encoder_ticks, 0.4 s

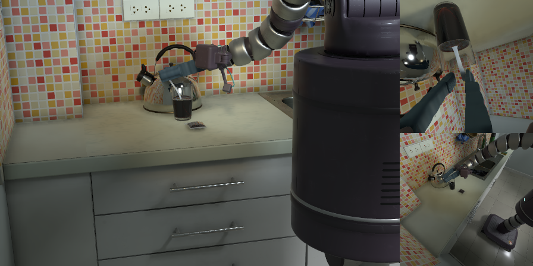R joints 6 31 -2 10 90 22 -127, 790 270 986, 35 89 -30, -92 39 6, 30. Torso joints 339. Camera -996 529 1340, 94 -19 -29, -21 -98 -3
2121,2402,2028,2163,3071,2293,598,30,339

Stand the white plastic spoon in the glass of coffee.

2140,2378,2037,2195,3069,2303,539,50,339
